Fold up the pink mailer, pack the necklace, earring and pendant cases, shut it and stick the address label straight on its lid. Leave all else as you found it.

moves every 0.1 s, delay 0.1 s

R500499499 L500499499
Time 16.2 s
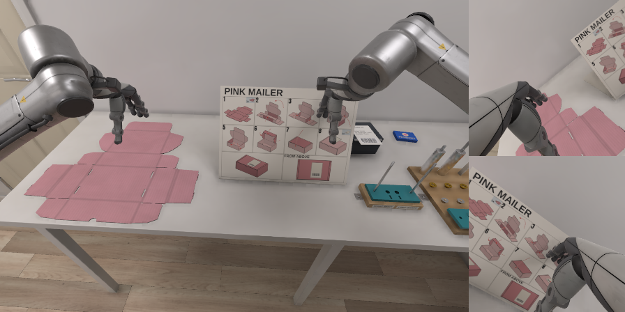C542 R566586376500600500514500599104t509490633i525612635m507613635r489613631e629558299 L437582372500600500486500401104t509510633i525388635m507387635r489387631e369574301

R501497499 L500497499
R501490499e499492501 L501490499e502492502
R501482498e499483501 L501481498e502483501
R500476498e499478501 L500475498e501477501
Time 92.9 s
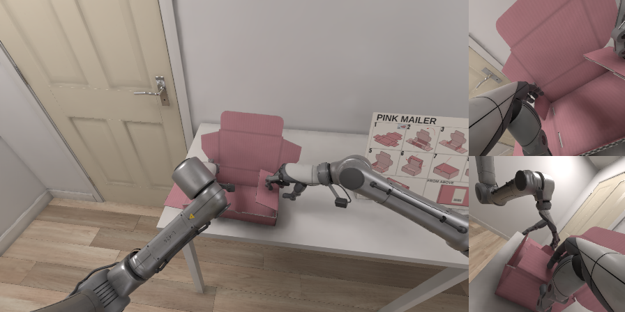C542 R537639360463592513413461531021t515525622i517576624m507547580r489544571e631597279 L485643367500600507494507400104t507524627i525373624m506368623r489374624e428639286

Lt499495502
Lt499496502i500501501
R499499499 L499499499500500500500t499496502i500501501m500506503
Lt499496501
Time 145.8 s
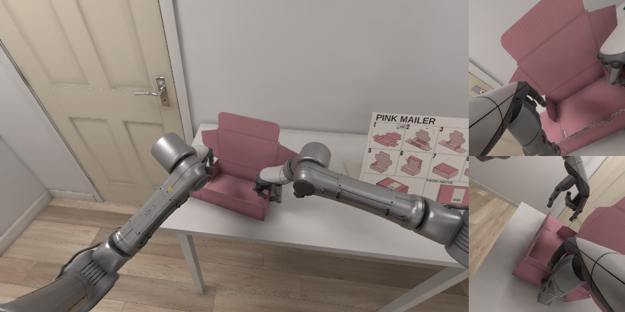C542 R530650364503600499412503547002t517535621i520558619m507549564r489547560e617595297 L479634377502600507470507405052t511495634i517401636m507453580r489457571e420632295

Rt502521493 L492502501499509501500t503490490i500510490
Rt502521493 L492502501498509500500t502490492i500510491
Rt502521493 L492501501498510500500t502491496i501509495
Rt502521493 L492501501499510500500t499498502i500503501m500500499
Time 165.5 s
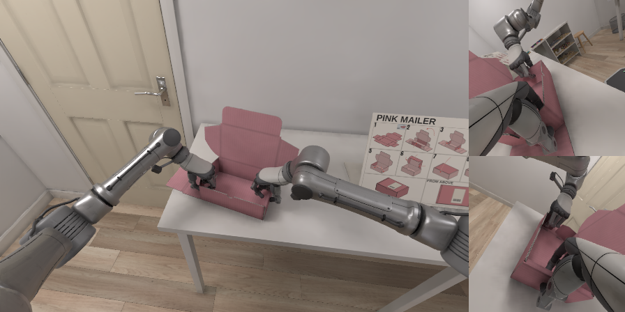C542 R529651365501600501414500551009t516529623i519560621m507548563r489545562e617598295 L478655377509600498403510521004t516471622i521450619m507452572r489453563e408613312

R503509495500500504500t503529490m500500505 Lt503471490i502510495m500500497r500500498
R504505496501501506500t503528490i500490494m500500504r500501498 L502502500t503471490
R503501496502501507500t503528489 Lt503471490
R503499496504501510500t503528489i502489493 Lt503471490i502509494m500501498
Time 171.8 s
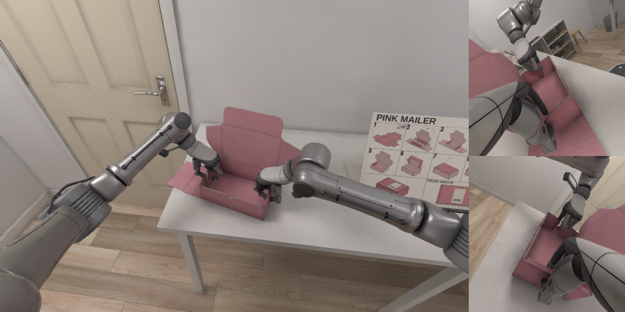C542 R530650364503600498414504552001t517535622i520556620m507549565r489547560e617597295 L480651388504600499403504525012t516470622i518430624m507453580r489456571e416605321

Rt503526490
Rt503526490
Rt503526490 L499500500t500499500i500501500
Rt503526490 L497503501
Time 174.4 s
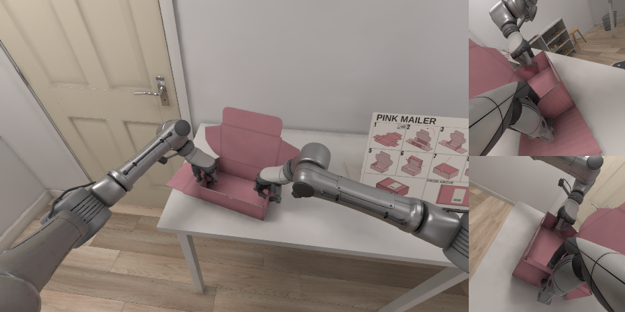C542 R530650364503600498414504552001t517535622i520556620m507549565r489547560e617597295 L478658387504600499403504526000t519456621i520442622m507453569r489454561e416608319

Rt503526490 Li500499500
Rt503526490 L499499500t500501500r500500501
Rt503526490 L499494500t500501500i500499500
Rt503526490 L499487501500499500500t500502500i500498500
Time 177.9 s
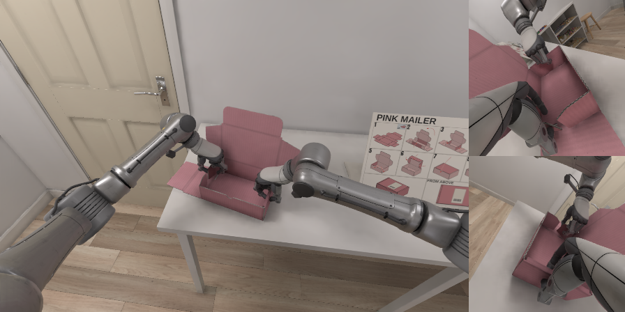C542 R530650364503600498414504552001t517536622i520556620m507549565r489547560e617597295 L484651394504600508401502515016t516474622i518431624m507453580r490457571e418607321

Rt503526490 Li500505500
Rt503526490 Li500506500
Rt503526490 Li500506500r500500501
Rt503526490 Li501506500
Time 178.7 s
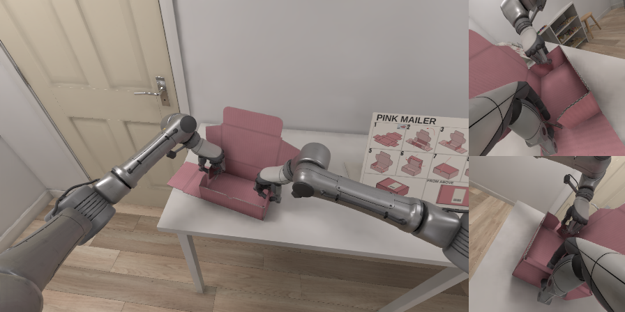C542 R530650364503600498414504552001t517536622i520556620m507549565r489547560e617597296 L484651394504600508401502515009t516473623i519442624m507453580r489457570e418607321

Rt503526490 L500506499t502477492i504520487
Rt503526490 L499508499t501480493i502512493m500500497r500500497
Rt503526490 L498511498t502476492i502513493m500500497r500499497
Rt503526490 L497513498t502476492m500500497r500499497
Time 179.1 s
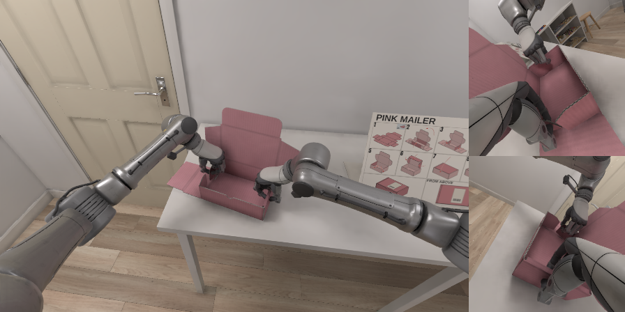C542 R530650364503600498414504552001t517536622i520556620m507549565r489547560e616597296 L484652394503600509401502515000t517467621i522453618m507452577r489456566e418608321

Rt503526490 L497513499t502476492m500500497r500499497
Rt503526490 L497512500t503476491m500500497r500499498
Rt503526490 Lt503476491m500500497r500499498
Rt503526490 Lt503476492m500500497r500500498
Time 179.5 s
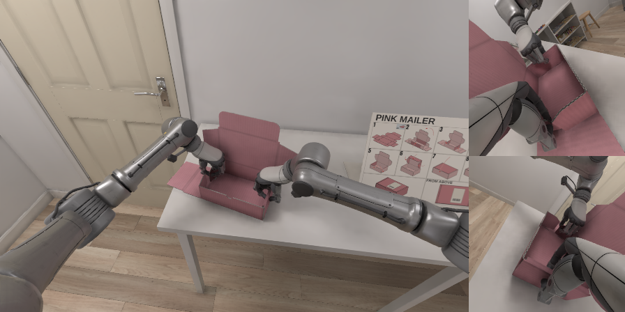C542 R530650365503600498414504552001t517536622i520556620m507550565r489547560e616597297 L484653394503599510401502516000t517467621i522453618m507451574r489453562e417609320

Rt503526490 Lt503476492m500500497
Rt503526490 Lt502476492m500500497
Rt503526490 Lt503476492m500500497
Rt503526489 Lt503476492
Rt503526489 Lt503476492i503513491
Rt503526490 Lt503476492m500501498
R499510498t503526490 Lt502476492
R499513499498501499500t503526490 Lt502476492m500501498
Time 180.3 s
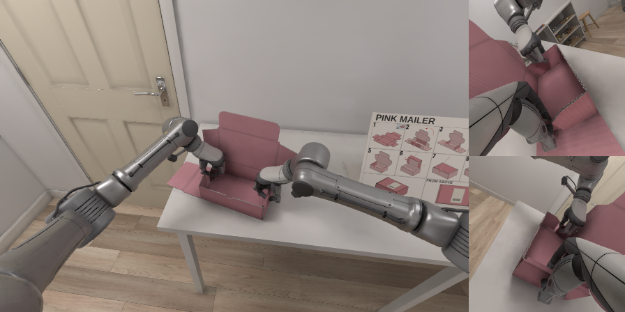C542 R530650365503600498414504552001t517536622i520556620m507550565r489547560e616597297 L484653393503600509401501516000t517468621i521453619m507449572r489453561e418608321

R499515499497501497500t503526490 Lt502476492
R499517499496501496500t503526489 Lt502476492
R500518498495501495500t503526489 Lt502476492
R500520498495501494500t503526490 Lt502476492
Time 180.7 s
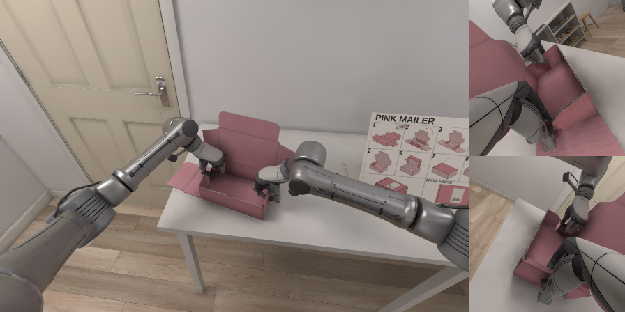C542 R530651365508600495415510552001t517536622i520557619m507549564r489547560e614596300 L484653394503600509401501516000t517467621i521453619m507449571r489453561e418608321

R500520498495501494500t503526490i503486493 Lt502476492
Rt503526491 Lt502476492
Rt503526491 Lt502476492
Rt503526491 Lt502476492
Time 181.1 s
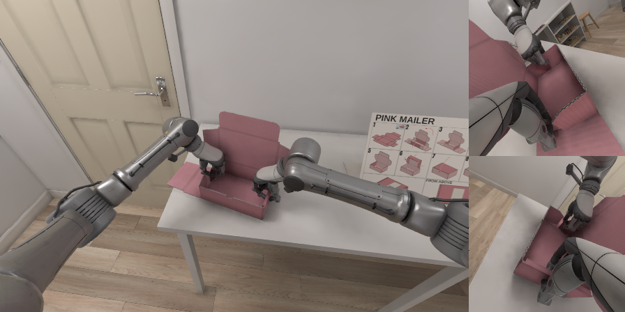C542 R530651365513599492416515552001t517535621i520556619m507549564r489547560e612594302 L485653394503600509401501516000t517467621i521453619m507449571r489453561e418608321

Rt503527491 Lt502476492
Rt503527491 Lt502476492
Rt503527491 Lt502476492
Rt503527490 Lt502476492
Rt503527490 Lt502476492
R501516498499500501500t503527490 L496509501t502476492
R501509498501500504500t503527490 L496506501t502476492
R501504498502499505500t503527491 L495503500499498499500t502476492
R501504499501498503500t503526490 L494503497499496498500t502476492
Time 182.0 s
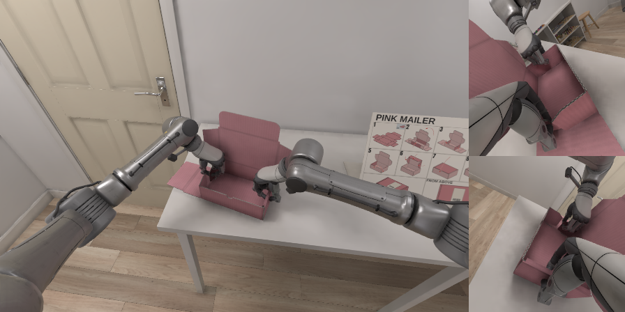C542 R530650364510599494415511552001t517535622i520556620m507549565r489547560e613595300 L484653393502600509401501516000t517467621i521453619m507449571r489453561e418608321

R501505499500496501500t503526490 L493503492499494498500t502476492
R501505498499494501500t503526489i503485491 L491503485498492499500t502476491
R501506497499492501500t503525489 L489504481498490499500t502477491
R502506496500491500500t503525489 L490504480499489499500t502477491i503514489
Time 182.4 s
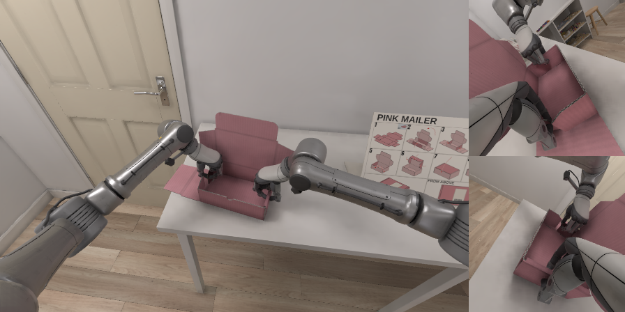C542 R531650364508600495411509545001t517536623i520557621m507550566r489547560e615594298 L482653388502600509400501507000t517466622i521452620m507449570r489453560e414611316

R502506496500490500500t503525489 L491504480499489499500t502477491m500502499
R502506497499491500500t503525489 L492505481499490499500t502477491
R501506498499492500500t503525489 L493505484499491499500t502478491i503515488
R501506498499494500500t503525489 L494505487498493499500t502478491m500502500
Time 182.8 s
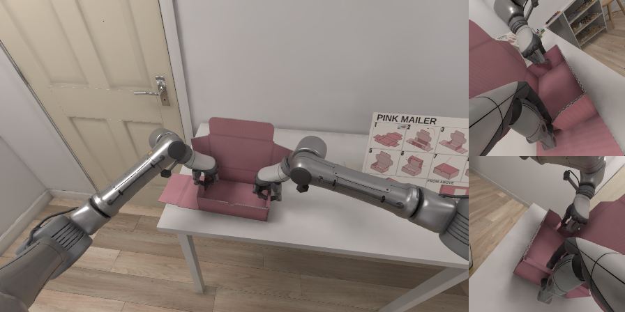C542 R531650363509600497406510531001t517537623i520557621m507550566r489547560e615591300 L479653381501599510400502492000t517466622i521452620m507449567r489453560e407616307

R501506498499497500500t503525489 L496505491498496500500t502478491
Rt503525489 L497505496499498500500t502478491
R501506499t503525489 Lt502478491
Rt503525489 Lt502478491
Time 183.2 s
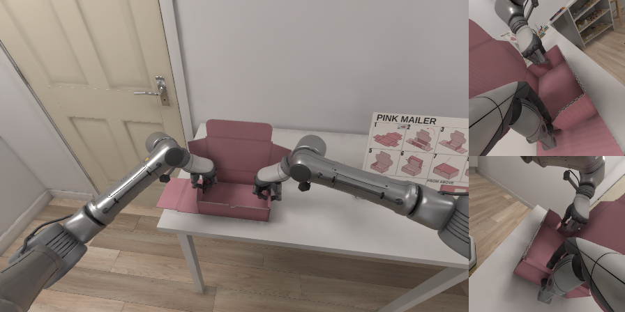C542 R531650363509600498404510527001t517537623i520557621m507550566r489547560e614590301 L478653379501600510401502488000t517466622i521452620m507450567r489453560e404618303

Rt503525489 Lt502478491
Rt503525489 L498503499t501486495i502509493
Rt503525489 L499500499t500498499i500502499m500500501
Rt503525489 L500497500498500499500t500501500i500499500
Rt503525489i503485490 L502495501497503499500
Rt503525489 L505494501496506499500t500501500i500499500
Rt503525489 L508494500497506500500t500501500m500500499
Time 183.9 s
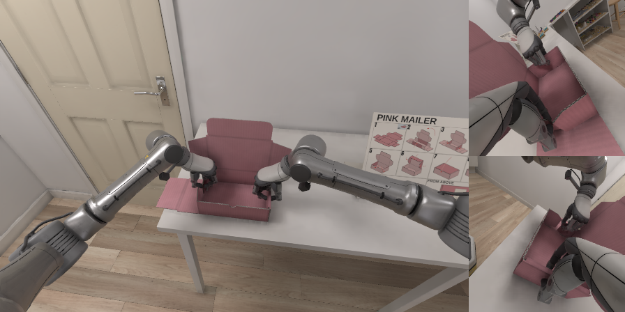C542 R531650363509600498404510527001t517536623i520557621m507550566r489547560e615590301 L479652379502600507401502490001t517468622i521451620m507450568r489453560e405617305

Rt503525489 L503494497497505500500t500502500i500498501m500501500
Rt503525489 L488496493496505500500t499505500i499493502m500501502r500501502
Rt503525489 L479498488496504500500t499508500i498485502m500501504r500501505
R501506499500500500500t503525489 L483501480t498510500i497480502m500502508r500501506
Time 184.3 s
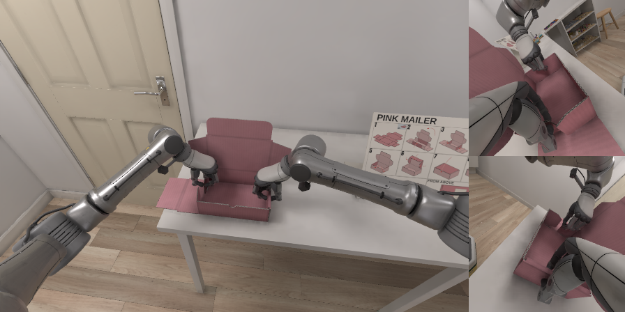C542 R531650363509600497404510527001t517536622i520557621m507550566r489547560e614590301 L478650377502600502400502498004t516470622i521448621m507451568r489454561e404614308

Rt503525489 L493502477t499506500i498484501m500502508r500501506
Rt503525489 L508501483t500502500m499501508r500501505
Rt503525489 L517501492t500499500i499497500r500502504
Rt503525489 L518500497t500498500r500501503
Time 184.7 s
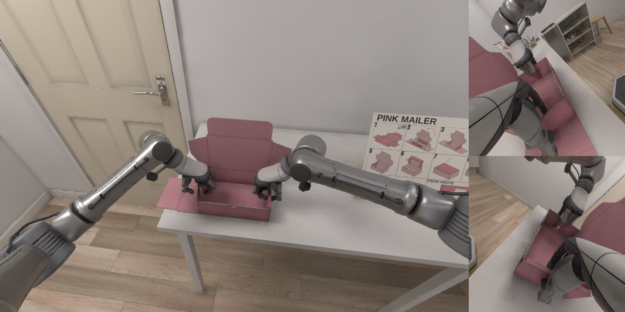C542 R531650363509600497404510526001t517536622i520557621m507550566r489547560e615590301 L475650369503600500400503500022t515479622i518428623m507453577r489455568e400616303

R502505500500501502500t502516495i502490495m500499501 L511494498t500496500i499497500m500500501
R503503501502501507500t500503499i500498499m500500501 L496483501t501496500
R504501502503502511500t500499500i500501500 L483474504500500499500t500499500i499495500
R503499501502501510500 L477471508499500498500
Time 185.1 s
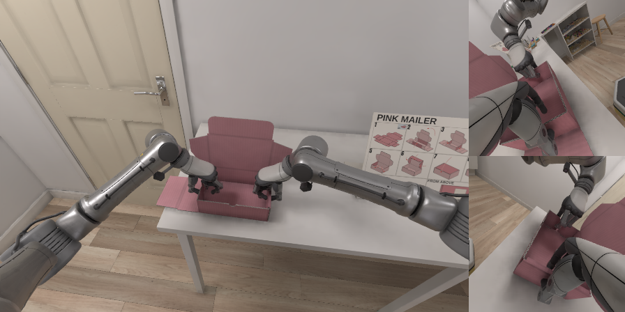C542 R531650363505600499404505527002t517536623i520557621m507550566r489547560e616591299 L479647368502600500400502500020t515475622i517425623m506453580r489456571e401615304

R502490499502500508500t500500499i500502500 L472475512498500496500i500498500
R501473499502500505500t500500499 L464486517496501493500
R496465499501505502500t500498499i499504500m500499501r500499501 L459497519495501491500
R485478499499516499500t499494500i498509501m500498504r500498503 L458507515496500491500
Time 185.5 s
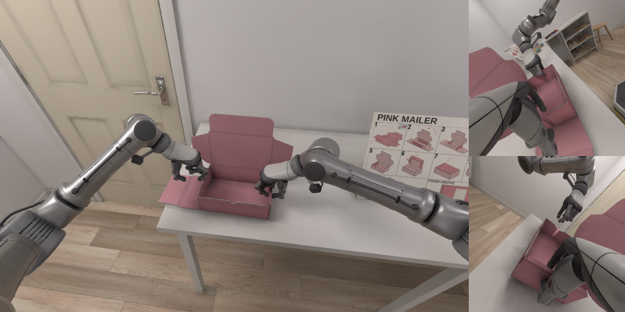C542 R531642364493600502404493529004t517534622i520559621m507550567r489547560e620590295 L464637375511599496401511500022t515476622i517422623m506453580r489456571e393608305

R476492499498525498500t499492500i498513502m500499506r500499506 L459515509498500491500
R473496499498529498500t498490500i498514502m500499506r500499506 L459520506500500492500
R475501499498527498500t499494500m500500507r500499506 L463525504500500491500
R480512499499522498500m500500506r500499505 L471533503500500490500
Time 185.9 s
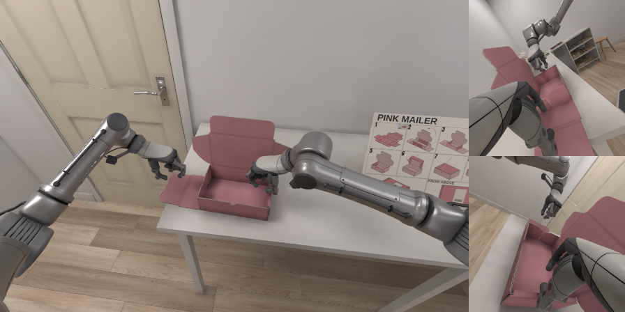C542 R523638364496600501418496557017t516526622i518572623m507548572r489545566e616595296 L449643379523597493403523500022t515476622i517422623m506453580r489456571e391608302

R486526499499515498500i500502500m500499506r500499504 L482532501500500491500
R494541499500507499500 L493518499500500495500
R499546498i500501500
R501536498 L501498499
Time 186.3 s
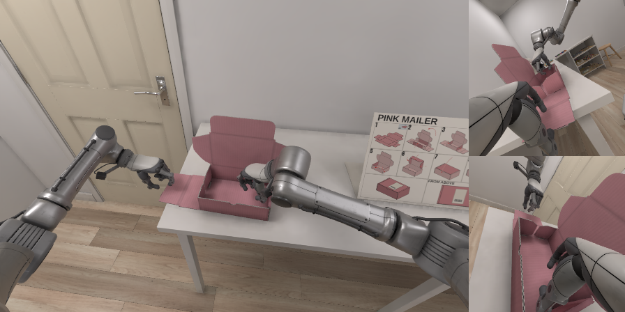C542 R517649364499600499433500575023t515523622i517577623m507547580r489544571e607606295 L441655380536593492407536500022t515476622i517422623m506453580r489456571e393611301

R501524498
R500516498
R500512498t500501501e497502500
R500512498t500500501i500502501
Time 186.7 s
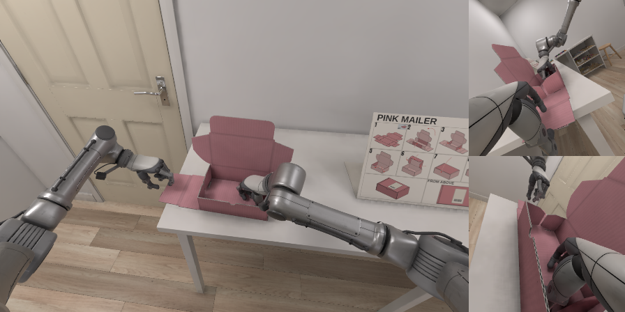C542 R517660365498600500433499574023t515522621i517577622m507547580r489544571e605611293 L440654381535593493406535500022t515476622i517422623m506453580r489456571e393610302

R501512498t500504501i500498501r500500499
Rt500507501i500495500m500500497r500500497
Rt500511500i501491499
Rt500512500i501490499m500500496r500500497 L501503504500501499500
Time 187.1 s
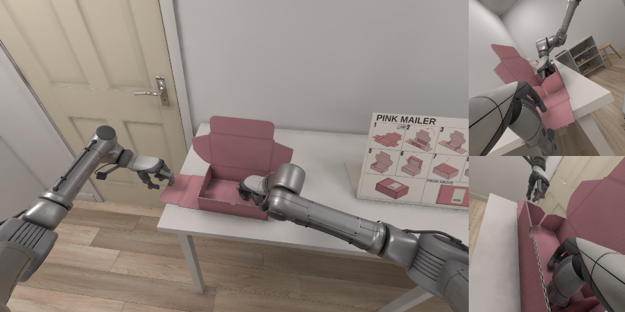C542 R517660365498600500433498574024t515522620i517576622m507547579r489544570e605611293 L440655381535593493406535500022t515476622i517422623m506453580r489456571e393611303

R501512498t501510500i501493499m500500497r500500497 L504511515500503494500
Rt500504501i500500501m500500497r500500497 L507517519500504490500
R501512498t499500502i499503502m500500497r500501497 L508518511500503489500
Rt499499503i499505503m500500497r500501497 L510513501500501491500
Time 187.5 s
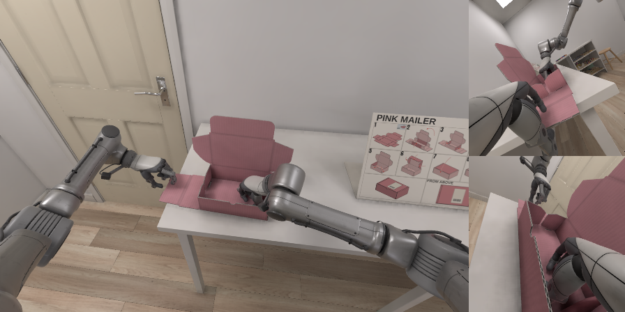C542 R517660365498600500433499574012t516529619i519568620m507547574r489544566e604611293 L442660386545589491411545504022t515476622i517422623m506453580r489456571e404608313

Rt499498503i499506503m500500497 L515506496500500496500
Rt499497503i499507503m500501499 L517497496500500502500
Rm500501501r500500501 L513488498500500508500
Rt499496503i499508503m500500503r500500503 L508481499501500512500
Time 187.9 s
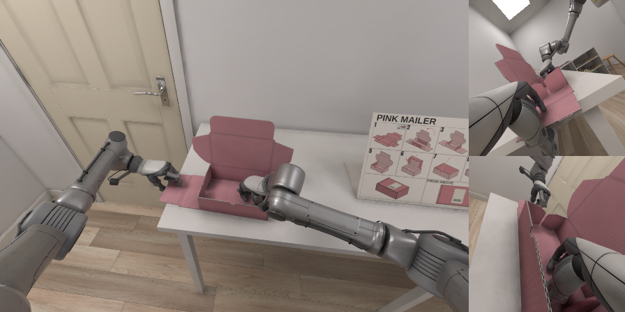C542 R517660365498600500433499574012t516529619i519569620m507547571r489545563e605611293 L448662386549587490413549504022t515476622i517422623m506453580r489456571e405610312

Rm500500504r500499504 L509476498502499514500
L513470496502499513500
Rt499495503m500500503r500499502 L520459495501500507500
Ri498507504r500500502 L529453494
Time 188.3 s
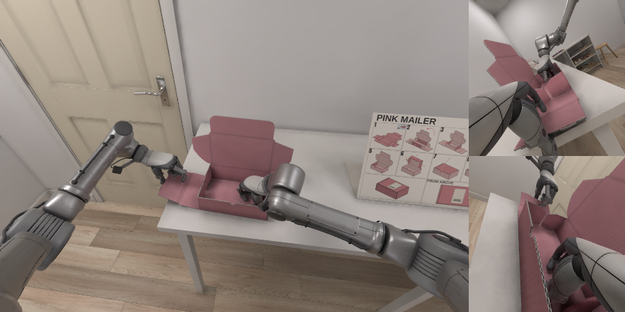C542 R517660365498600500433499574013t516529619i519570620m507547575r489544567e605611293 L451652385531595493405531505023t515477622i517422623m506453580r489456571e399610308

Rm500500502 L539455493
L545463492
Rr500500501 L549474491
Rm500500501 L551486491
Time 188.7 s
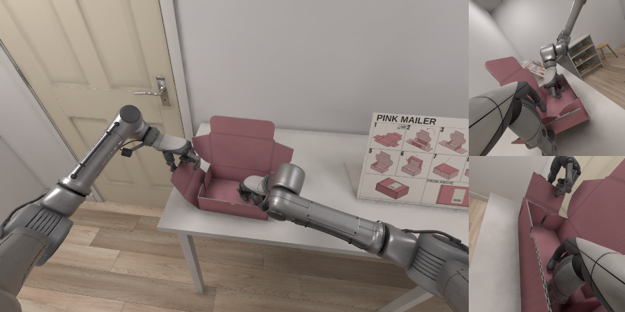C542 R517660365498600500433499574014t516529619i518570620m507547578r489544569e604611293 L470632381529596493404529505023t515477622i517422623m506453580r489456571e401609311

L552497491t501498499
L544504492
Rm500500501 L524506495t501496500
L498499498501499492500
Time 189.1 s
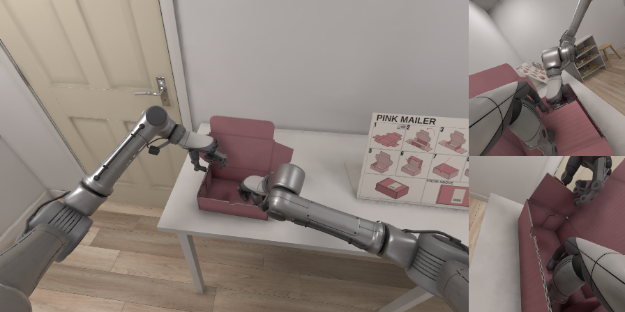C542 R516660365498600500433499574014t516529619i518570620m507547578r489544570e604611293 L488630378529596493404529505025t515479622i517422623m506453580r489456571e408611313

Rr500500501 L468490496502498475500t501495500
L446487496503498467500
L437490503502498477500
L437496510500499490500
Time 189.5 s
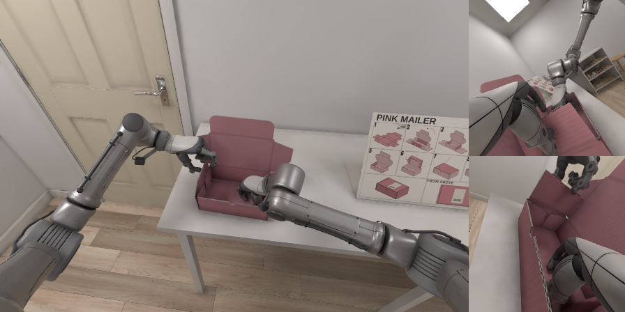C542 R516660365498600500433499574014t516529619i518570620m507547579r489544570e604611293 L478626376555583496417555504021t516475622i517422623m506453580r489456571e402617303

L439504513t500501500
L448508510
L470505505t500502500
hold
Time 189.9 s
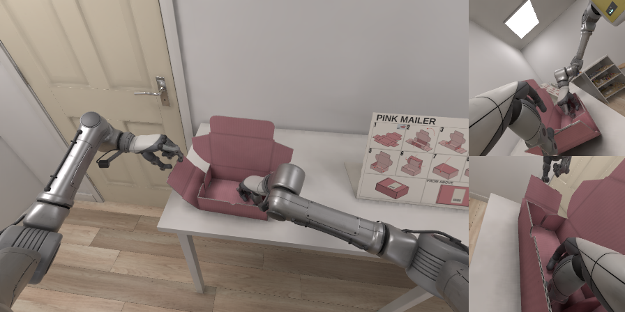C542 R516660365498600500433499574014t516529619i518570620m507547579r489544570e605611293 L453626381563578497422563504021t516475622i517422623m506453580r489456571e395613302

hold
hold
R502513498 L480512504500500499500
R501514498 L462525507500500497500
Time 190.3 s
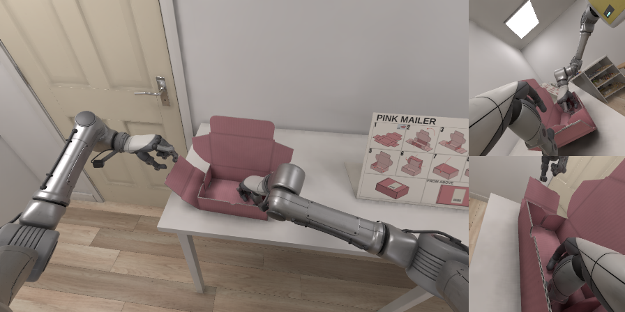C542 R516660365498600500433499574014t516529619i518570620m507547579r489544570e604611293 L451627381562578497422562504022t515476622i517422623m506453580r489456571e394612302

L465537507500500495500
R501515498 L478544505500500496500
L500540501500500498500
L520530496
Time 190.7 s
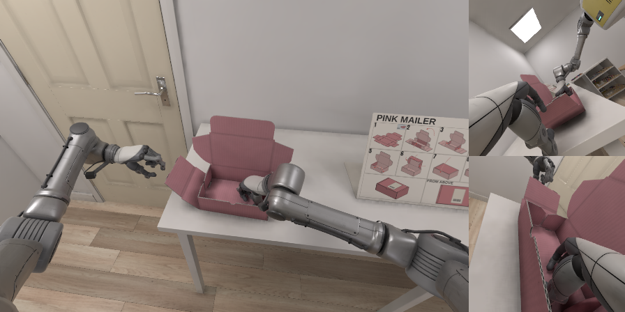C542 R517660366498600500433499574014t516528619i518569620m507547579r489544570e605611294 L438641384567574497426567504022t515476622i517422623m506453580r489456571e397610306

L532517494
L537506493
L538496493
L536489493e504511491
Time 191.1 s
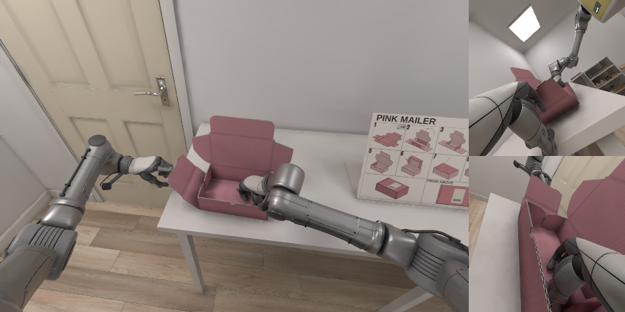C542 R516660366498600500433499574014t516528619i518569620m507547579r489544570e604611294 L450650382567574497426568504022t515476622i517422623m506453580r489456571e402617303

L534485494500500502500
L533485494500500504500
L532486494500500509500
L530488495501500513500
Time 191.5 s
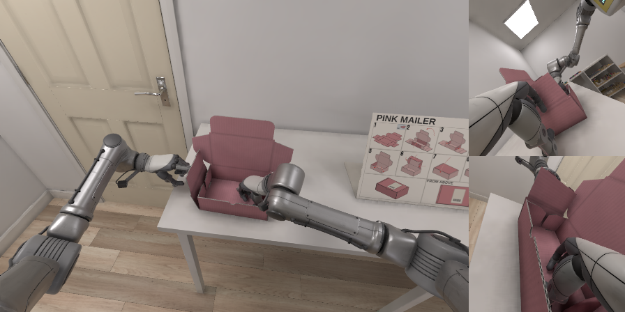C542 R516661366498600500433499574014t516528619i518569620m507547579r489544570e604611294 L465644379565576497424565504022t515476622i517423623m506453580r489456571e403621300

L527492495501500515500
L523497496501500515500t500499500i500500501
L520502497501500514500
L516506498500500512500i499497502
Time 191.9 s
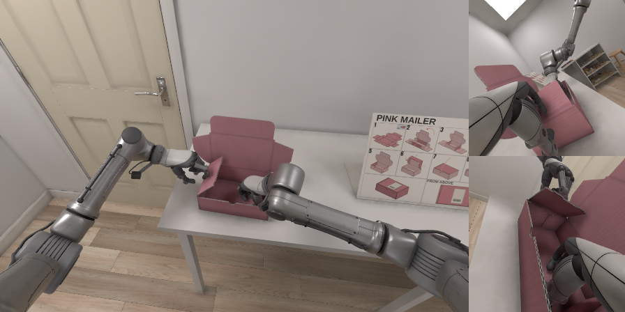C542 R517661366498600500433499574014t516528619i518569620m507547579r489544570e604611294 L476641377544590498410544505018t515476622i518429621m507453580r489456571e404619302

L511509499500500512500i499497502
L505510500501500514500t500495499i500503500m500500499r500500499
L501509500501500516500t500489498i501509498m500500497r500500497
L500508500501500518500t501487497i502512497m500500496
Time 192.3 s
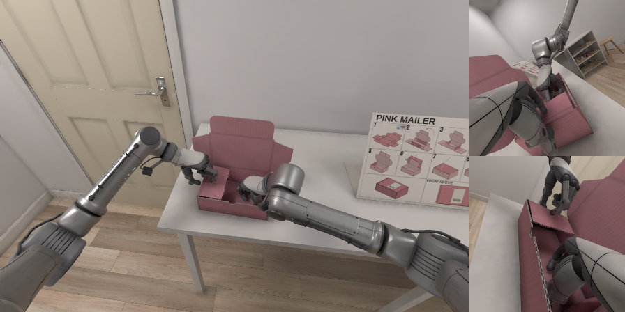C542 R516661366498600500433499574014t516528619i518570620m507547579r489544570e604611294 L479644376528596498404528505018t516474622i518428622m507453580r489456571e404618305

L499509500501500518500t500493498i501508498r500500497
L498510500500500516500t499500500i500503500m500500497r500500497
L498510500500500509500t499504502i500500501r500499497
L498510500m500500499r500499499
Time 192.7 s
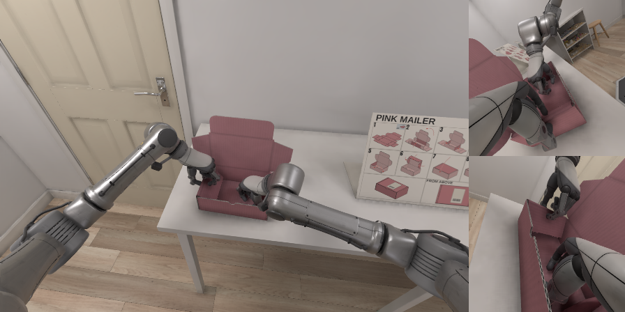C542 R516661366498600500433498574014t516528619i518570620m507547579r489544570e604611294 L478647376502600500400502505008t517467620i519432621m507453575r489456567e405613310

L497510500t499502501m500500501
L497509500r500500501
Lr500501501
Lm500500503
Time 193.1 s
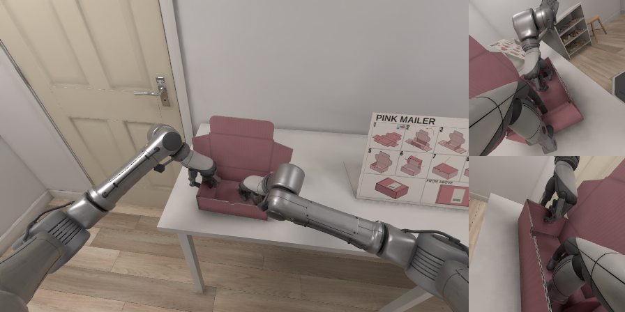C542 R516661366498600500433498574014t516529619i518570620m507547579r489544570e604611294 L478649376501600501400501505013t516470622i518430622m507453573r489455566e405614310

Lt500496499i500504499r500500501
R499500501500500500500 L499501501500500500500t500497499
hold
R500502500 L499501500t500498500i501505499
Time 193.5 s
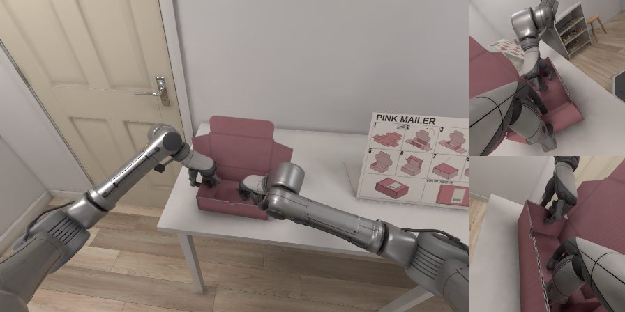C542 R516660366498600500433498574018t516526621i518573622m507547579r489544570e604611294 L478649376501600501400501505010t517468621i518431622m507453574r489456567e405614309

Lt500498500
R501503498 Lt500498500
Lt500498500
R502509498499500499500 L498504499499500500500
R503516496499501498500 L497506499498500501500i501505499
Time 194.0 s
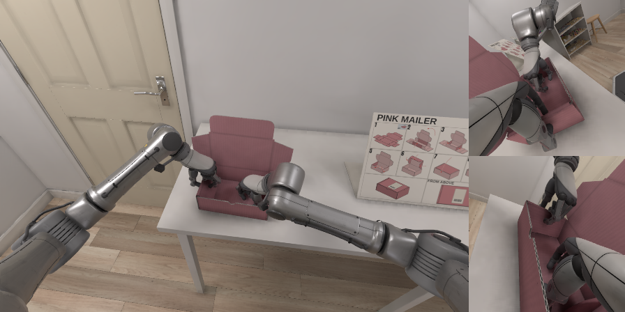C542 R516660365498600501433498574018t516526621i518574622m507547579r489544570e604611293 L478649376501600501400501505009t517467621i518431623m507453574r489456567e405614308

R504518496499501497500 L497507499
Lt500497500
L496505500499500494500i500505499
L495504500499500485500t500496499i500506498
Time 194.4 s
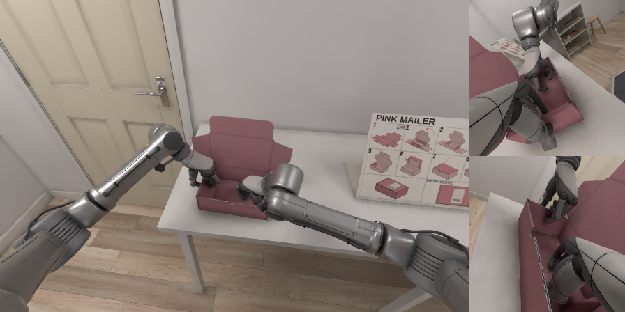C542 R516660366499600501433499574018t516527620i518575621m507547579r489544570e603611294 L478649376501600500400501505008t517467622i519432623m507452574r489456567e405614309

L493502501498500480500t500495499i500507498m500501502
L492500501498500478500t500494498i501508497m500501501r500500499
Rr500500499 L494500501499500483500t500494499i501509497m500501500
Rt499498503m500500499 L496500501t500494499i502511496
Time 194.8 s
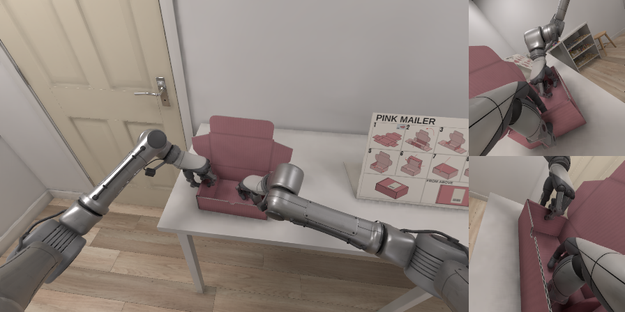C542 R516660366499600501433498574018t516527619i518575620m507547579r489544570e604611294 L477649376526597498404526506005t517464621i518433624m507453575r489456567e404617305

Ri499501503 Lt500494498i502512495m500500499r500500499
Rt499499503r500500499 Lt500493498i502513494
Rm500500499 Lt500492498i502514494m500500499r500500499
Rm500500498r500500499 Lt500492498i503514494m500500499r500500499
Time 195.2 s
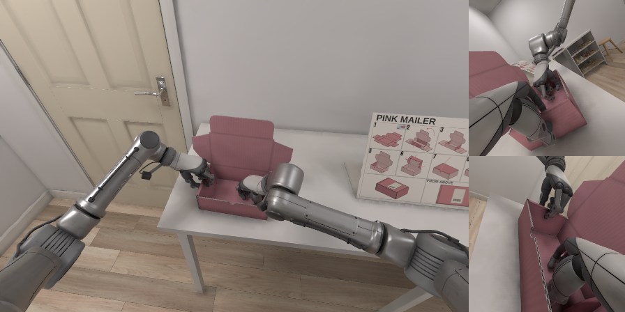C542 R516660366499600501433499574018t516527619i518575620m507547578r489544569e604611294 L477649376532595498405532506003t518462621i518434624m507453574r489456566e404618303

Lt500491497i503515493
Lt500490497m500500499r500499499
Lt500490496i502516491r500499499
Rm500500501 L500502501500500505500t500489496i503517491m500499499r500499498
L503506500500500514500t500488496m500499499
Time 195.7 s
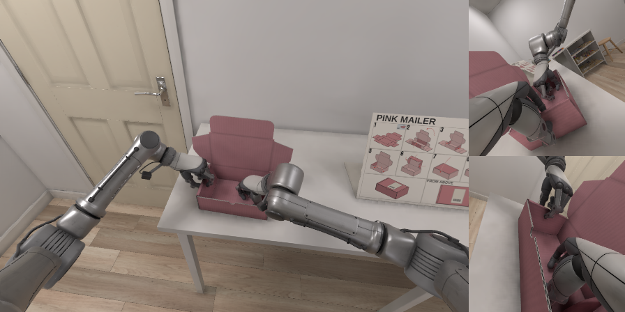C542 R516660366499600501433499574018t516527620i518575620m507547576r489544569e604611294 L477649376531595498405531505002t518462621i518434624m507453573r489455564e404618303

L504508500500500519500t501487496i504518491m500499498
Rt499498503 L504509500501500519500t501486496i503518491
L503510500501500516500t501485495i501518491r500500499
Rr500500501 L501510499500500513500t501483494i499518491m500500499
